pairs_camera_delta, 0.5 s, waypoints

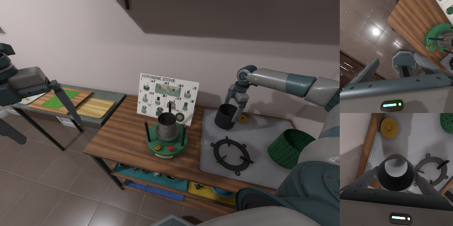R 374 -5 793, 0 72 70, 6 69 -72, 125. L -351 44 374, 0 72 70, 84 -38 39, 128. Base. Camera 689, 0 -72 -70

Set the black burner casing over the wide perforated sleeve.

R: position x=-171 y=-53 z=-124 rotation rx=-0.1 ry=-0.1 rz=+0.0 grip=-10 | L: position x=+0 y=+0 z=+0 rotation rx=+0.0 ry=+0.0 rz=+0.0 | base forward=+0 left=+0 turn_left=+0.0
